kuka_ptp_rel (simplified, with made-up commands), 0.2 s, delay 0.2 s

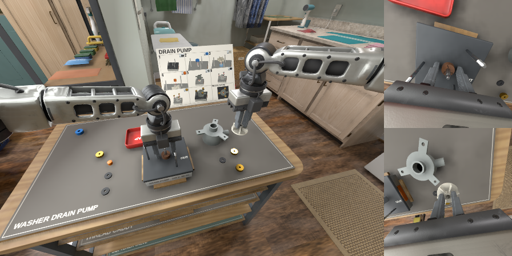R joints 101 50 -103 97 -83 85 -139, 468 -247 143, 0 0 -100, 7 -100 0, 17. L joints 91 15 -103 87 -89 77 -104, 449 18 66, 0 0 -100, 8 -100 0, 42. Torso joints 366. Base. Camera 122 -15 466, 73 -13 -67, -18 -98 0

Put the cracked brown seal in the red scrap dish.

R: GRIP(12.0)
L: GRIP(22.9)
